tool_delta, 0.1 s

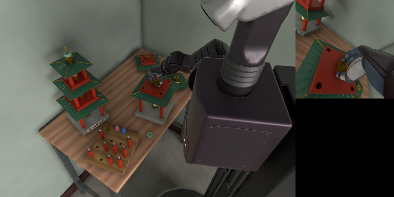R 36 725 766, 0 100 2, -68 -1 73, 26, tips 14 19 104, 21 58 105, 5 57 105, -9 36 47, -18 35 43. Base. Camera 1703, 0 74 68, 100 0 0

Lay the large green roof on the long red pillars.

R501501500500501499485t502529490i497484496m500487495r500499500l500500500 B500500500
